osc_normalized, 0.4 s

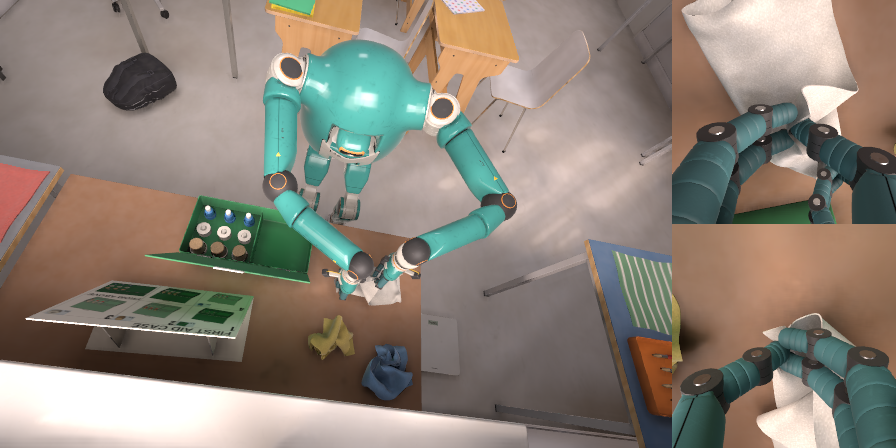R 567 49 48, 0 -1 -100, -100 -2 1, 0, tips 0 -4 142, 12 4 142, -12 3 146. L 521 163 82, 3 -12 -99, 96 -29 6, 0, tips 0 14 144, 12 2 145, -12 2 145. Base. Camera 840 -123 1028, -45 12 -89, -11 98 18

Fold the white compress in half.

[-0.035, -0.060, 0.254, 0.002, -0.026, -0.381, 1.00, 0.000, 0.007, -0.001, 0.000, 0.000, 0.000, 0.000, 0.000, 0.000, 0.018, 0.040, 0.208, 0.033, 0.021, 0.123, 1.00, 0.000, 0.000, 0.000, 0.000, 0.000, 0.000, 0.000, 0.000, 0.000, 0.000, 0.000, 0.000]
